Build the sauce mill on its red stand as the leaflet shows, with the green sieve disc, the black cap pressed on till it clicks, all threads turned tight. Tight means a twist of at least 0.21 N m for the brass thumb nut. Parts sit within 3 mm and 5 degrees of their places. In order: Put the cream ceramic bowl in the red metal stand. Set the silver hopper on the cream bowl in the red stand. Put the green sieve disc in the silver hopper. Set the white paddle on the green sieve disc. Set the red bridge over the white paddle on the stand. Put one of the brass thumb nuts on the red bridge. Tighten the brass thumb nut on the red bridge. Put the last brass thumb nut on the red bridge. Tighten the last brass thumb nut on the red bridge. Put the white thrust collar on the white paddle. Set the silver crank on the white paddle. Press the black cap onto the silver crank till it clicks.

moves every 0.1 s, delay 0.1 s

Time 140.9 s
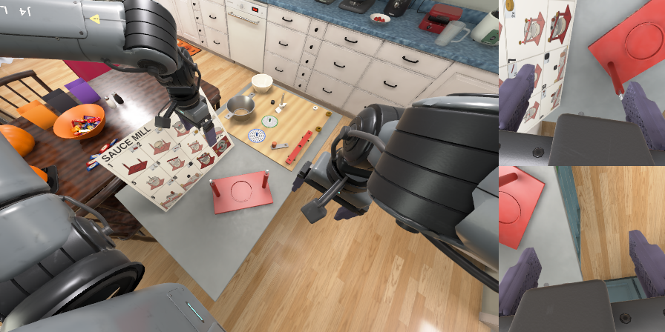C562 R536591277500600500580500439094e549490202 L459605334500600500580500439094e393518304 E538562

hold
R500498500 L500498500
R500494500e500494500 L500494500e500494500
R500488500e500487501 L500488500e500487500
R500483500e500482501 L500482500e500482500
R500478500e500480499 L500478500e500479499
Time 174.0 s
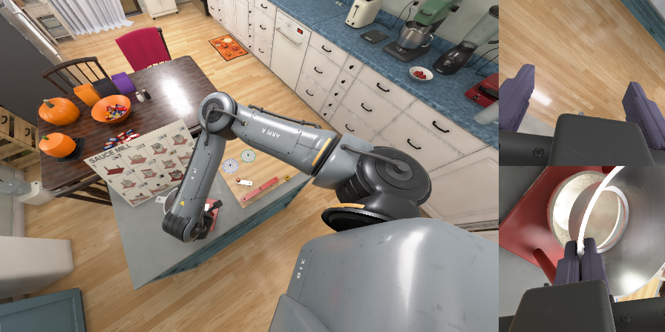C564 R440677283461586532435449556007e482576321 L407605176500600500545500589094e449518116 E437563

R499501500501500501500
R499503499
R500505499
R500506500
R500507500
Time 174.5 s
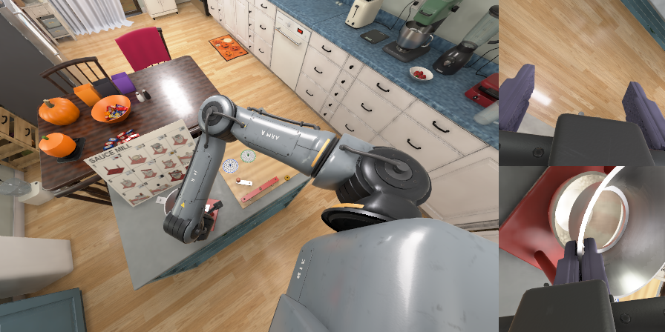C564 R439679283460586532435449556007e482578321 L407605176500600500545500589094e449518116 E437563

R500507500
R500509499
R500510499
R500507500
hold
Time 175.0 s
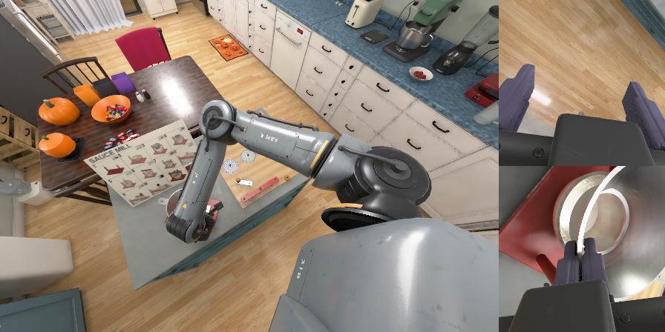C564 R439683283460586532435449556007e482580320 L407605176500600500545500589094e448518116 E437563

hold
hold
R500500500500500500515
hold
hold
hold
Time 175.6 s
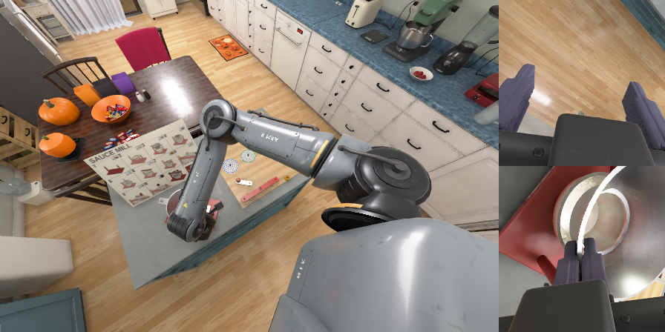C564 R439683283460586532435449556007e482580320 L407605176500600500545500589094e449518116 E437563

hold
hold
hold
hold
R502496499
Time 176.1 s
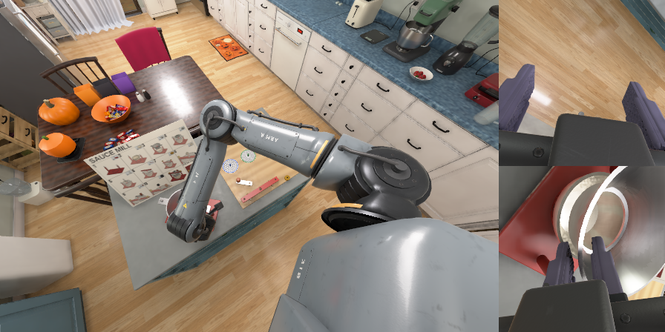C564 R439683283460586532435449556022e482580320 L407605176500600500545500589094e449518116 E437563

R504491497
R507483494
R510476492e493479493
R508469494e489461489
R507465498500500499518e491453489
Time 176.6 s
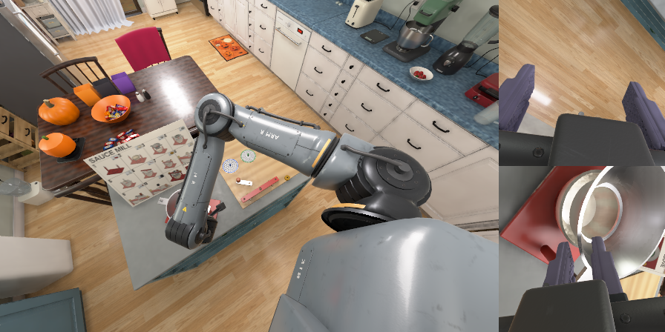C564 R443673280459586532435449556022e481575319 L407605176500600500545500589094e449518116 E437563

R516469510499500498500e503451502
R527479522497499496500e517462521
R535490530496498494500e531480540
R537499533496497494500e541498550
R536504535496497494500
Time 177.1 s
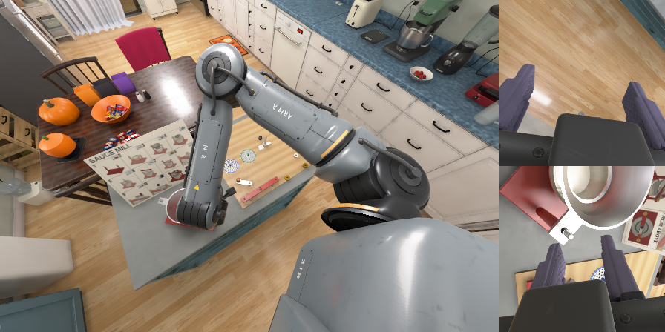C564 R456661290464589527430455556040e486554326 L407605176500600500545500589094e449518116 E437563

R535506537496497494500e559511552
R532507539495497494500e571519551
R530510540495497494500e577525544
R528512542496497494500e574521532
R526512543496497494500
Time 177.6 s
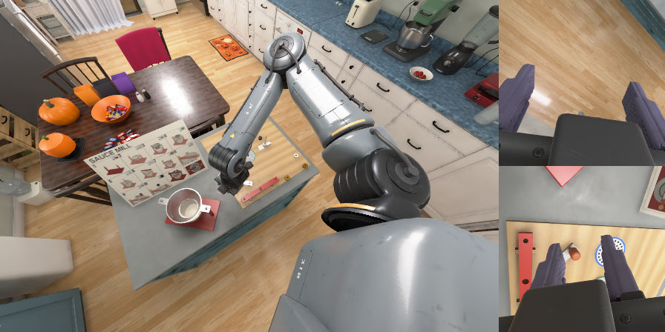C564 R474666312474595517423468555040e521562354 L407605176500600500545500589094e449518116 E437563

R524514543496497494500e561511512
R522516544497497494500e552513507
R519517544497497494500
R517517545497497494500
R515518545496497494500
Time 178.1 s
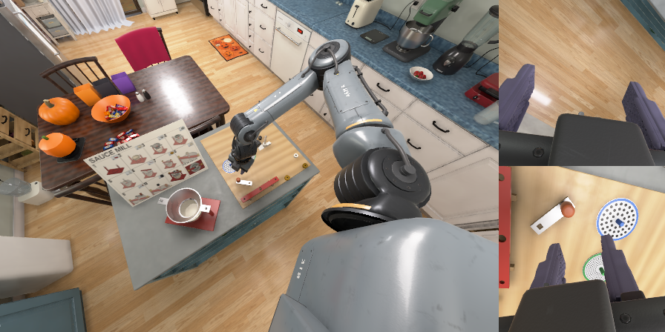C564 R486674336484598510417482552040e552569360 L407605176500600500545500589094e449518116 E437563

R513520545497497494500
R511520545497497495500
R511520544497497495500
R512520543498498494500
R510520539498498495500
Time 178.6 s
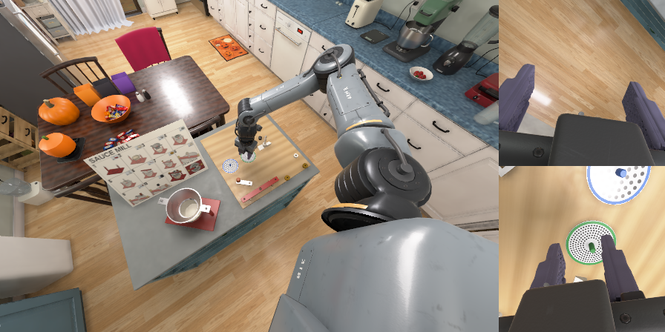C564 R493686361495600503413495548040e556571360 L407605176500600500545500589094e449518116 E437563

R507521529498498497500
R505521518499499498500
R502517508
R500512502
R500506501
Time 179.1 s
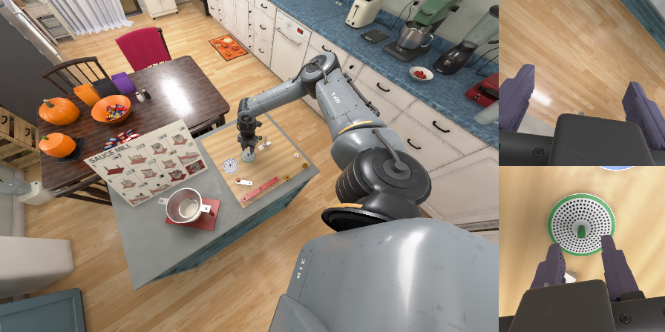C564 R496696373500600500411500546040e549576360 L407605176500600500545500589094e449518116 E437563

hold
R500500500
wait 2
R500503500
R500506499500500499500
R500511499
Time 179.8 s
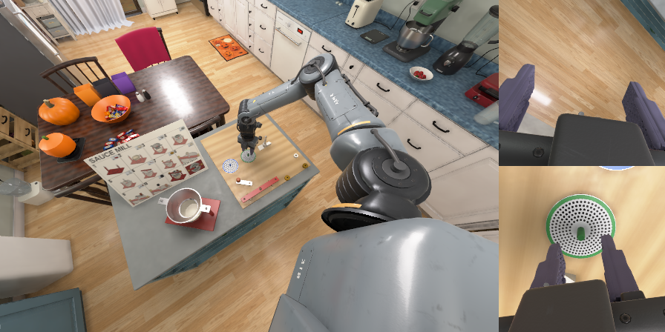C564 R496698373500600500411500547040e549577359 L407605176500600500545500589094e449518116 E437563

R500516499
R500518499
R500517500
R500512500
R500508499
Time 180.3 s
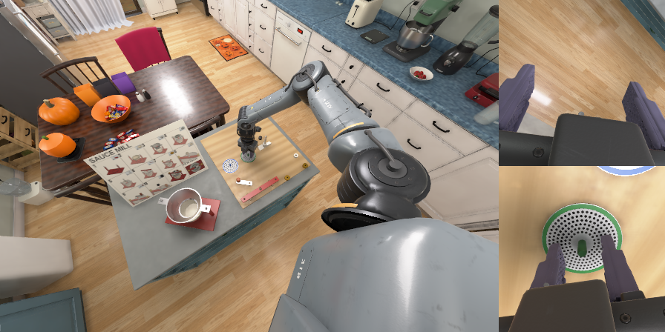C564 R496706373501600500411501547040e544582358 L407605176500600500545500589094e449518116 E437563

hold
R500501500
R501500500500500500460
hold
R500500500
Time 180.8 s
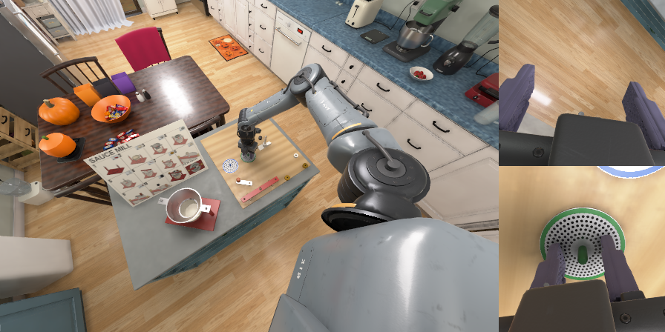C564 R496708372501600500411500546040e543583358 L407605176500600500545500589094e449518116 E437563

hold
hold
hold
hold
hold
R500495500
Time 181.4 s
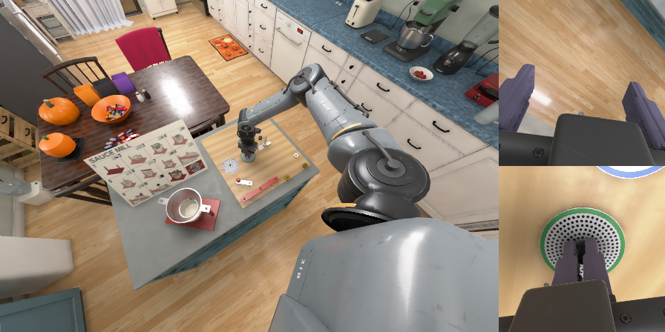C564 R496708372501600500411500546009e543583358 L407605176500600500545500589094e449518116 E437563

R500489500
R500479501
R499470499
R494464493
R487462485
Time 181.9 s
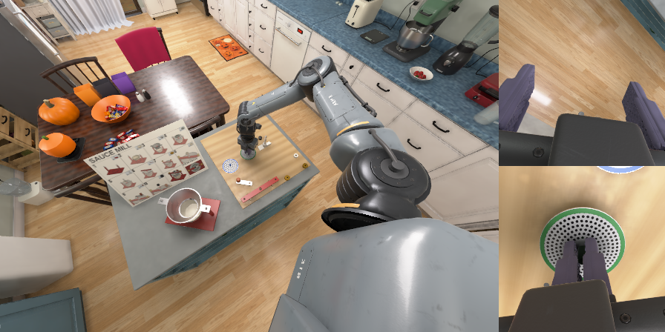C564 R496697372500600500411500547009e548578359 L407605176500600500545500589094e449518116 E437563

R478468475500499500500e495485501
R471476466
R468481462
R468482462499499500500
R468481463
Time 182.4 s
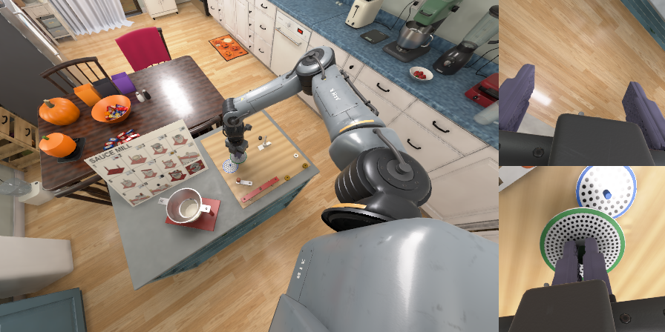C564 R482682355500600500411500546009e544572359 L407605176500600500545500589094e448518116 E437563

R467481462500499500500e469494495
R468483462e466493493
R468484462500499499500e464493490
R467486461
R466488461500499500500
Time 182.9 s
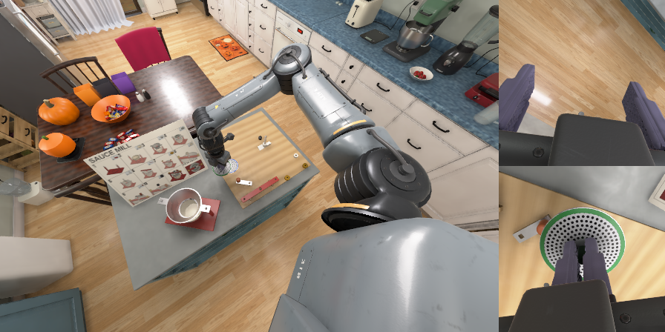C564 R464672334501600500410500544009e527569356 L407605176500600500545500589094e449518116 E437563

R466490460499498500500
R466492460
R466494460500499500500
R467497460e460501474
R466501460500499501500e463501471
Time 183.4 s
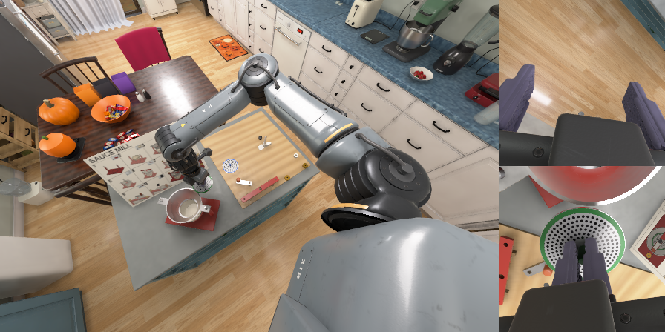C564 R445668311501600500409501542009e505569345 L407604176500600500545500589094e449518116 E437563

R467503461e465503469
R471508466500499500500
R477516473500499500500
R486522483
R493524492
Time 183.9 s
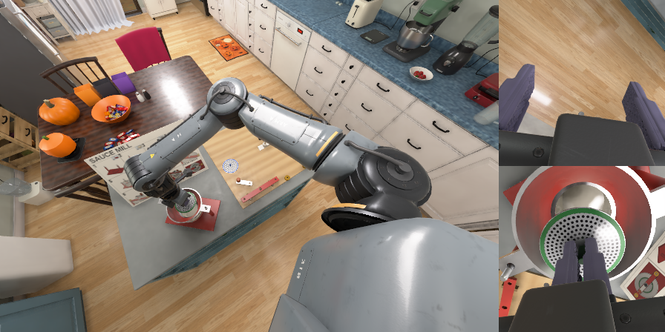C564 R430673293501600500408501540009e487573328 L407605176500600500545500589094e448518116 E437563

R498520497
R499513499
R500506500
hold
hold
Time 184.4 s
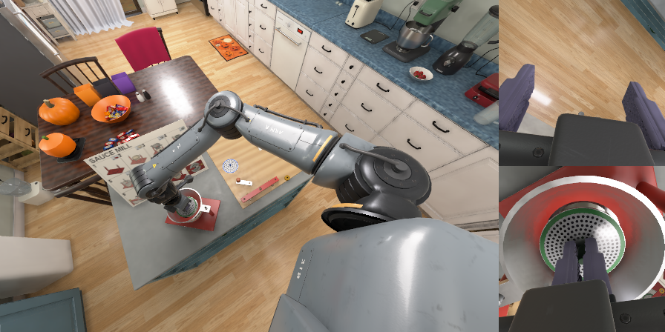C564 R429681291500600500408500540009e485579325 L407605176500600500545500589094e449518116 E437563

R500504501
R499508501
R499510500
R500511500
R501512501
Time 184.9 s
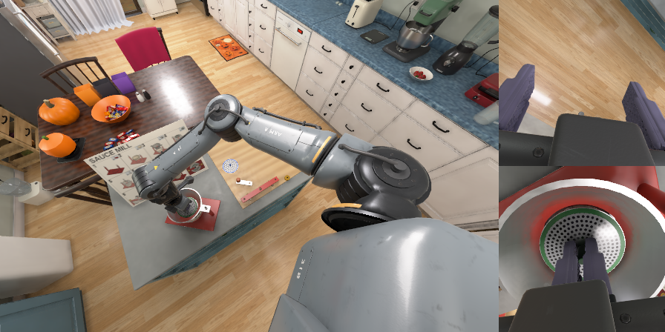C564 R428685292500600500408500540009e485580324 L407605176500600500545500589094e449518116 E437563

R500511501
R499509500
R500507500
R500504500
R500501500
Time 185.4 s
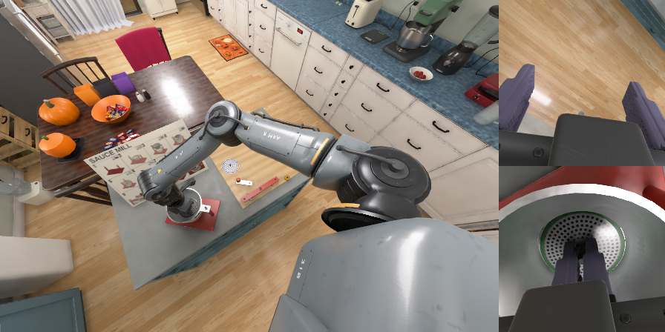C564 R428690292500600500409500540009e484584322 L407605176500600500545500589094e448518116 E437563

hold
hold
R500501500500500500517
hold
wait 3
R500500500
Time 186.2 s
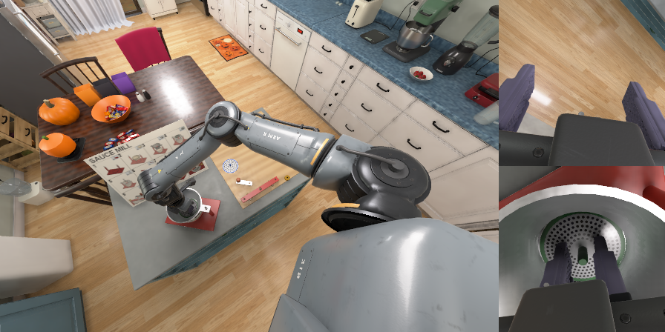C564 R428690292500600500409500540026e484584322 L407605176500600500545500589094e449518116 E437563

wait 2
R500495500
R500488500
R500478500
R500471500e501480507
R500467501
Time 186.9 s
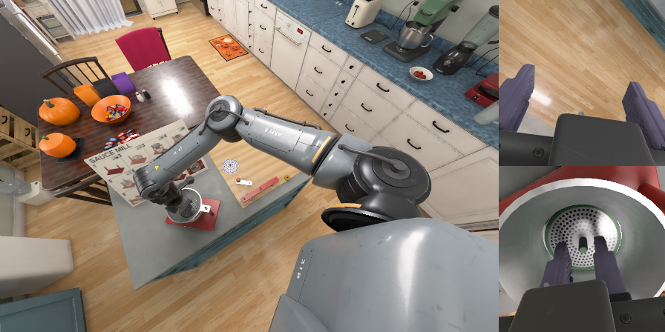C564 R428683292500600500409500540026e485581324 L407605176500600500545500589094e448518116 E437563

R502466502500499500524
R511474512500497500500
R522484523500495500500
R531493532500493499500
R535499537500492499500
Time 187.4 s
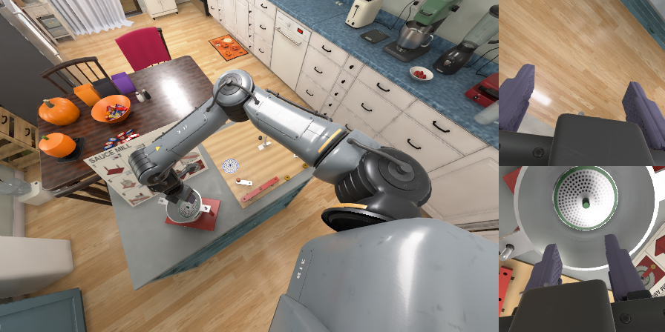C564 R435669299500600500406500535050e491571333 L407605176500600500545500589094e449518116 E437563

R537502539500492500500e537492531
R538502540500492500500
R538501539500491500500
R538502539500491500500
R538502539500492500500
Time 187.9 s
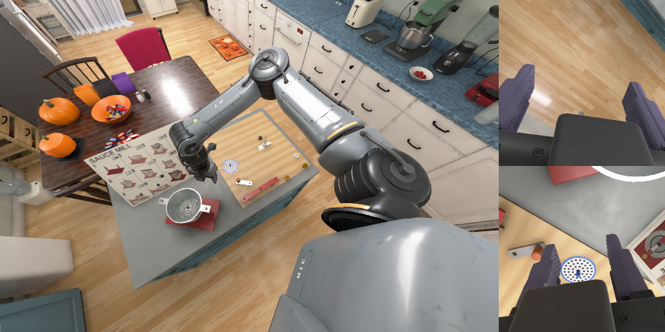C564 R456670321499600500402499519050e512568349 L407605176500600500545500589094e449518116 E437563

R537501539500492500500
R537502539500492499500e542494514
R537502539500492499500
R537501539500491500500
R537502540500491500500
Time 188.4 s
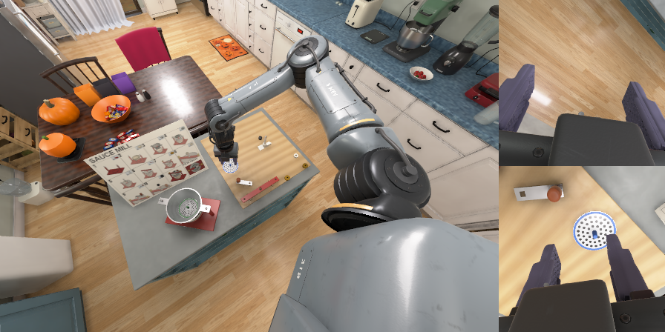C564 R476671343500600500400500503050e536566358 L407605176500600500545500589094e449518116 E437563

R537502540500492500500
R537501539500492500500
R537501539500491500500
R537502539500491500500
R537502539500492500500
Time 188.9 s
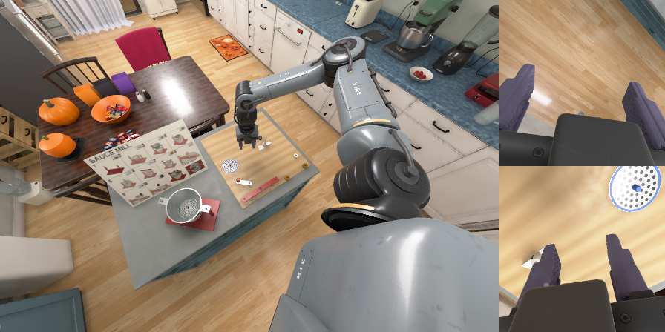C564 R497671365499600500401499486050e560567360 L407605176500600500545500589094e449518116 E437563

R537501539501492500500
R537501539501492500500
R535503536500492500500
R527508528500493500500
R518513519500496500500
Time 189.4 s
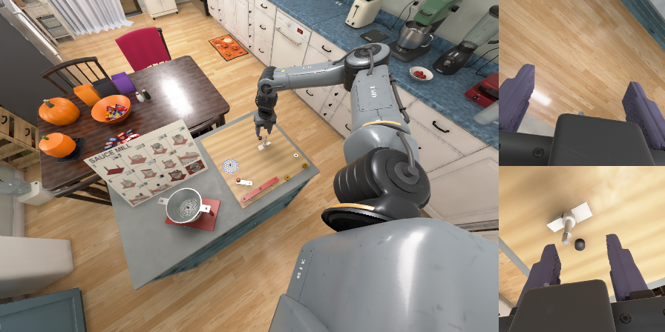C564 R517673386499600500404499471050e575569357 L407605176500600500545500589094e449518116 E437563

R509515510500498500500
R503512503
R500507500
hold
hold
